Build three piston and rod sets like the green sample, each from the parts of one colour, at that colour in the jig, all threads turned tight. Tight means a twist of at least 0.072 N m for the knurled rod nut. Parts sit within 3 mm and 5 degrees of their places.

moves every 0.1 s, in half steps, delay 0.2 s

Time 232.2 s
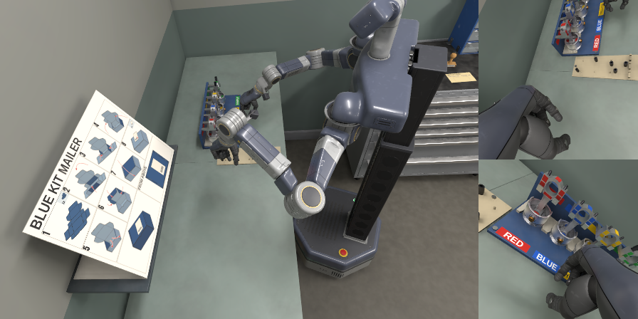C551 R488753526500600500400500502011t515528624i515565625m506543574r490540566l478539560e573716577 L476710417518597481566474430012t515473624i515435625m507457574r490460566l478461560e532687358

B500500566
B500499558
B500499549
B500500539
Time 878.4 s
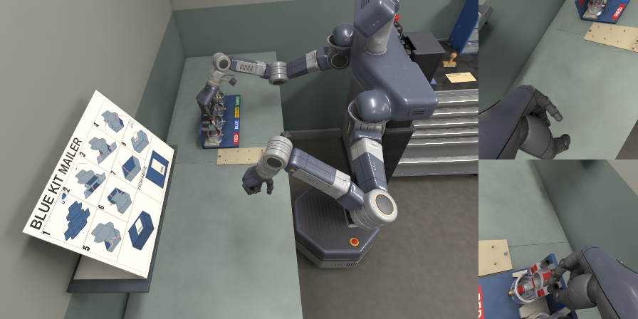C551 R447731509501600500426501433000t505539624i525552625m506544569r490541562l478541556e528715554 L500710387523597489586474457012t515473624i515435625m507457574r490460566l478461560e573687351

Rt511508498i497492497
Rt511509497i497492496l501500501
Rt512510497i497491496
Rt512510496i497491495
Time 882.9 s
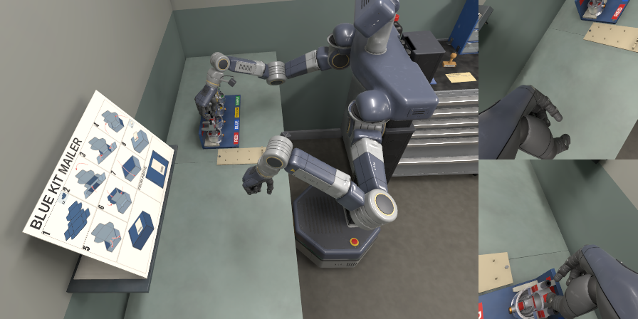C551 R447727499501600500426501432010t515529624i515564626m506543574r490541566l478539560e525712549 L500710387523597489586474457012t515473624i515435625m507457574r490460566l478461560e573687351

hold
hold
hold
Rt500505500i501494500
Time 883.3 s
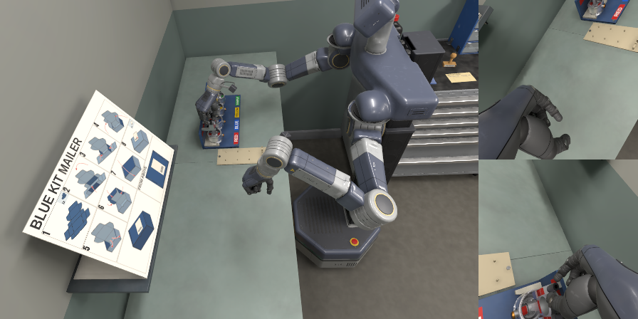C551 R447731498500600500426500433010t515529624i515564626m506543574r490541566l478539560e526715548 L500710387523597489586474457012t515473624i515435625m507457574r490460566l478461560e573687351

R503500503
Ri501494500
Rt500499500i500494500
Rt500501500i500498499
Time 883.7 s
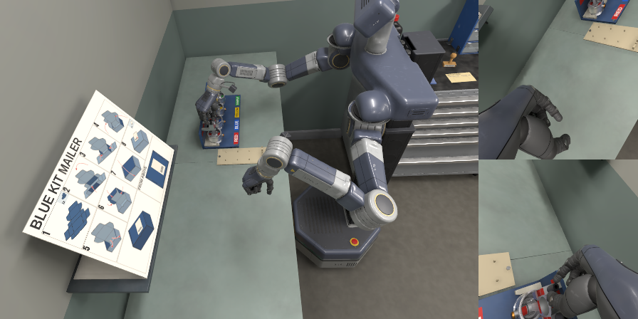C551 R447731498500600500426500433005t515532624i516560626m506543574r490541566l478539560e526715548 L500710387523597489586474457012t515473624i515435625m507457574r490460566l478461560e573687351

Rt500505499i500494498m500500499r500500499l501500499
Rt501511497i502491496m500500497r500500497l501500497
Rt501512496i502489496
Rm500500497r500500497l501500497
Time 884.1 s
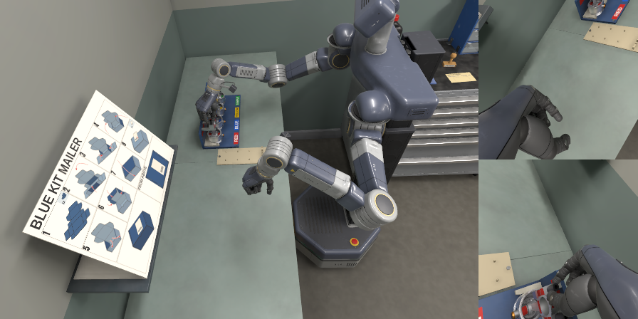C551 R447731498500600500426500433002t515533624i516558626m506543574r490541566l479539559e526715548 L500710387523597489586474457012t515473624i515435625m507457574r490460566l478461560e573687351

Rm500500497r500500497l501500497
Ri501489496m500500497
Rm500500497r500500497l500500498
Rt501511497m500500497r500500497l500500498
hold
Rm500500497r500501497l500501498
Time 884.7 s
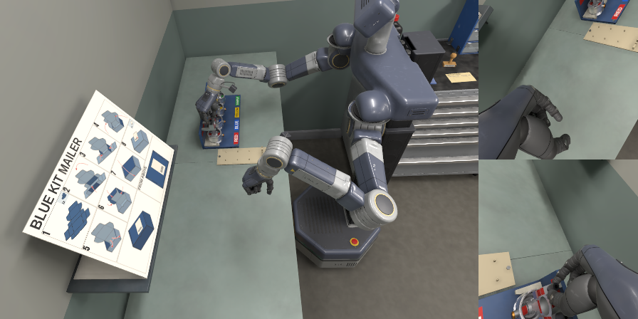C551 R447731498500600500426500433001t515534624i516557625m507544568r490540561l479539554e526715548 L500710387523597489586474457012t515473624i515435625m507457574r490460566l478461560e573687351

hold
Rm500500497
hold
Rm500501498r499501499l500501499
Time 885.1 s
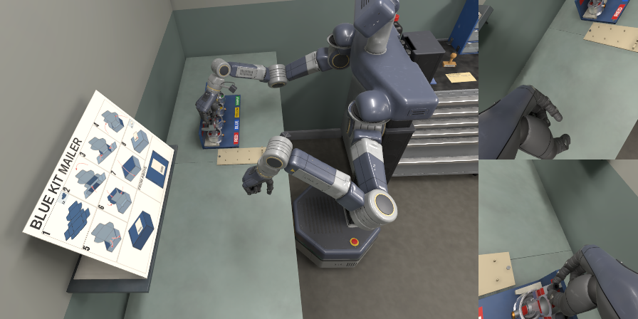C551 R447731498500600500426500433001t515534624i516557625m507544565r491541557l479540552e526715548 L500710387523597489586474457012t515473624i515435625m507457574r490460566l478461560e573687351

hold
hold
Rt500511497r500502499l500501500
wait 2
Rt501507498i501493498m500500501r500499501l500499501
Rt500496500i500504500m500500502r500498502l500499502
Rt499495500i501505500m500500503r500498503
Rt495497500i504503500l501500502
Rt491501500i508499500m500500502r500500502
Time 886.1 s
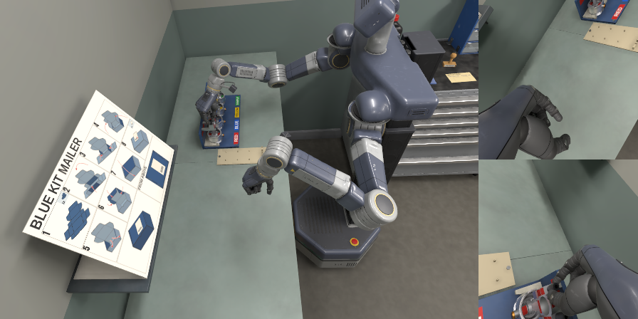C551 R447731498500600500426500433003t515533624i516558625m507545564r490542557l478541552e526715548 L500710387523597489586474457012t515473624i515435625m507457574r490460566l478461560e573687351

Rt489505500i510496500m500500502r500500502l501500502
Rt493506500i508494500
Rt500508500i502493499m500500502
Rt507510499i496489498r500500501
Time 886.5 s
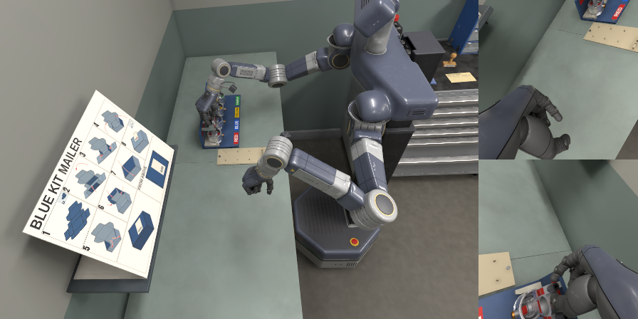C551 R447731498500600500426500433007t509531624i522560625m507545566r490541559l478541554e526715548 L500710387523597489586474457012t515473624i515435625m507457574r490460566l478461560e573687351

Rt510512498i494487496
Rt510507499i495492497l500499501
Rr500500501
Rt510507498i496492496m500500501
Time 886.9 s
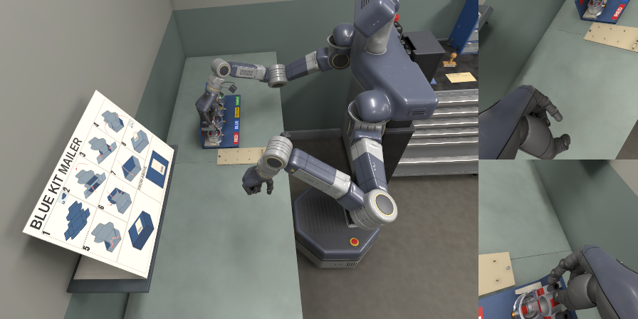C551 R447731498500600500426500433000t507538624i525553625m507545568r490541561l479541555e526715548 L500710387523597489586474457012t515473624i515435625m507457574r490460566l478461560e573687351

Rt511508497
Rt511509497i496491496
R503498503t512510497
Rt512510497
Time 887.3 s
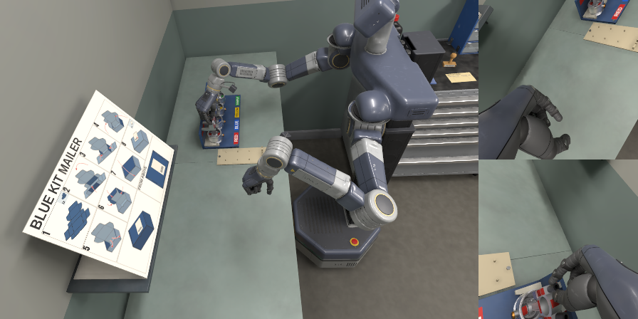C551 R447731498500600500426500432000t507537624i523554625m507545569r490541562l478540556e526715548 L500710387523597489586474457012t515473624i515435625m507457574r490460566l478461560e573687351

Rt512511496i499490496
Ri499489496
Rt507497500i498502500
Rt506494501i498505500
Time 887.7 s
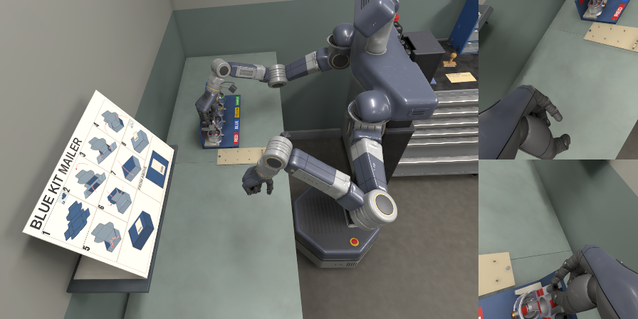C551 R446731498500600500426500433000t509536624i518555625m507545569r490541562l478540556e526715548 L500710387524597489586474457012t515473624i515435625m507457574r490460566l478461560e573687351

Rt504493501i499506500
Rt499496500i502504500
Rt493499500i507500500
Rt489503500i510497500
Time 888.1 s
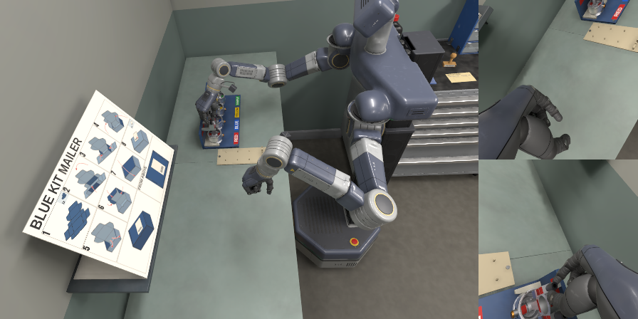C551 R447731499500600500426500433006t516532624i516560625m507545569r490541562l478540556e526715548 L500710387523597489586474457012t515473624i515435625m507457574r490460566l478461560e573687351

Rt490506500i510495500
Rt495507499i504494499
Rt503510499i498491498
Rt509512498i494488496
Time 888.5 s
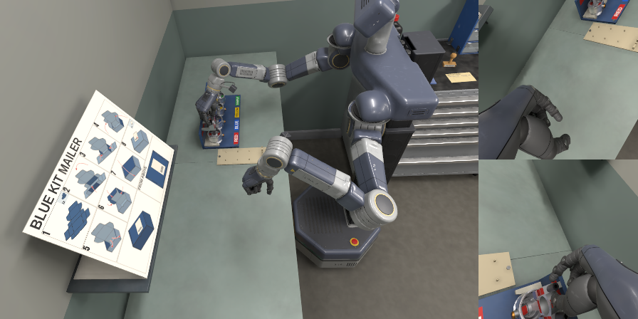C551 R447731498500600500426500433004t506532624i526559626m507545569r490541562l478540556e526715548 L500710387523597489586474457012t515473624i515435625m507457574r490460566l478461560e573687351

Rt511508499i495491497
Rt510506499
hold
hold
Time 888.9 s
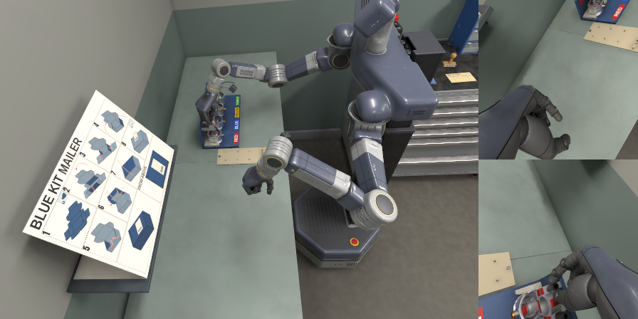C551 R447731498500600500426500433000t507539624i524554625m507545569r490541562l478540556e526715548 L500710387523597489586474457012t515473624i515435625m507457574r490460566l478461560e573687351

Rt510508498i497491497
Ri497491496
Rt511508497i497491496
hold
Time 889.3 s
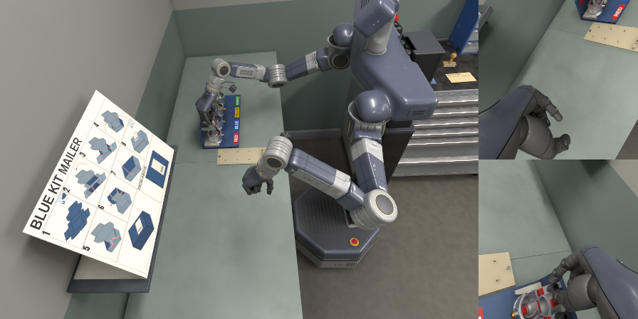C551 R447731498500600500426500432000t507538624i523554625m507545569r490541562l478540556e526715548 L500710387523597489586474457012t515473624i515435625m507457574r490460566l478461560e573687351

Rt511509497i498491496
Rt508511497i499489496
Rt505506498i499494497
Rt503497500i501502499
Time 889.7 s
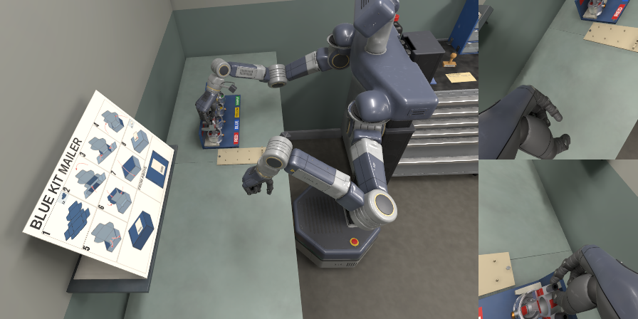C551 R447731498500600500426500432000t508537623i520555625m507545569r490541562l478540556e526715548 L500710387523597489586474457012t515473624i515435625m507457574r490460566l478461560e573687351

Rt502493501i501506500
Ri500505500
Rt503496501i498504501
Rt504498500i496502500
Rt505499500i496501500
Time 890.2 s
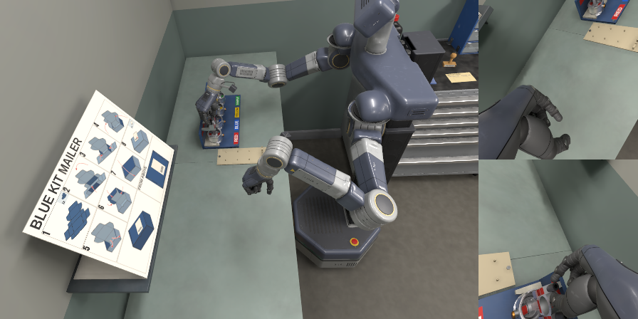C551 R447731498500600500426500433007t510531624i521560625m507545569r490541562l478540556e526715548 L500710387523597489586474457012t515473624i515435625m507457574r490460566l478461560e573687351

Rt499500500i501500500
Rt500501500i500501500m500499503r500500502l500500502
Rt501501500i498501500m499499504r500498503
Rt503499500i497502500m499499504r500499503
R504484505498504501500t502497500i498503500l500500502
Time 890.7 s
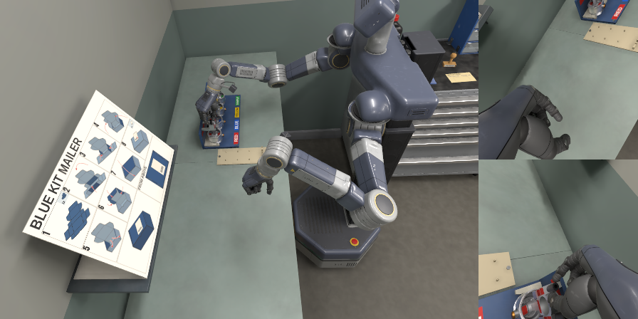C551 R447731498500600500426500433008t512530624i519562625m507545570r490541562l478540556e526715548 L500710387523597489586474457012t515473624i515435625m507457574r490460566l478461560e573687351

R507462508497510500500i499503500m500500501r500500502
R513458521494524502500r500500501l501500501
R520474538487546506500l501499501
R525490547482560507500
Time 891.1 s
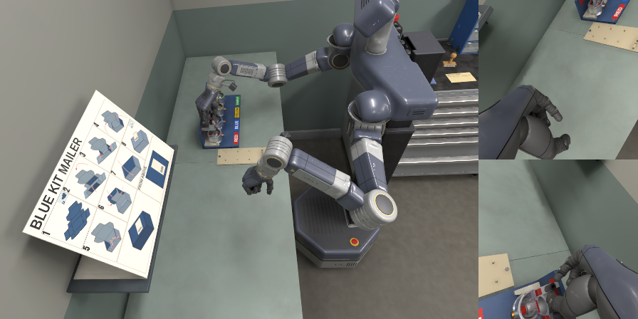C551 R447728499500600499424499435011t515528624i516565625m506544574r490540565l478540559e526714549 L500710387523597489586474457012t515473624i515435625m507457574r490460566l478461560e573687351

R525494550482562507500e538544522
R526494549484562506500
R525496547484562506500
R525502547484562506500
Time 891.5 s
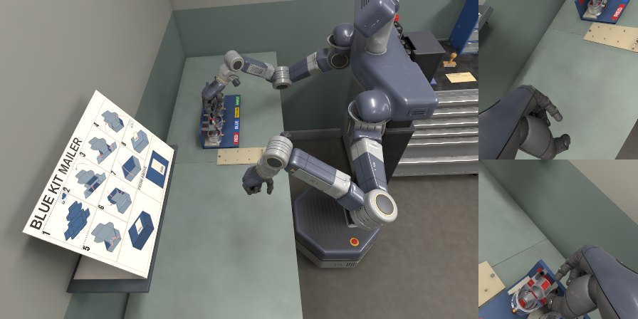C551 R451724508492599490405489471012t515528624i515565625m506544574r490540566l479539560e533723554 L500710387523597489586474457012t515473624i515435625m507457574r490460566l478461560e573687351

R527510546484562506500
R527518546485564508500
R527526546485564508500
R525534544484562506500
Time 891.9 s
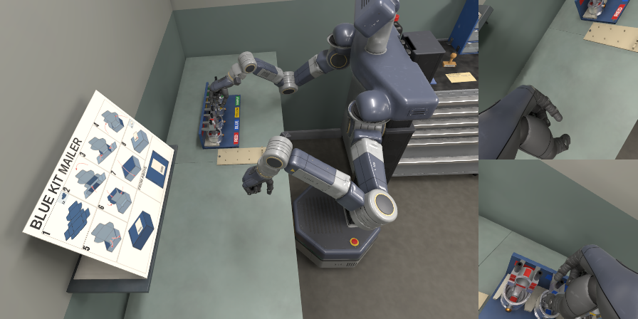C551 R456724517481597484403484519012t515528624i515565625m506544574r490540566l479539560e540732554 L500710387523597489586474457012t515473624i515435625m507457574r490460566l478461560e573687351

R525542544484562506500e537534484
R525552544484562506500e538532483
R525560544484562506500e538532480
R525564544485562508500e536528477
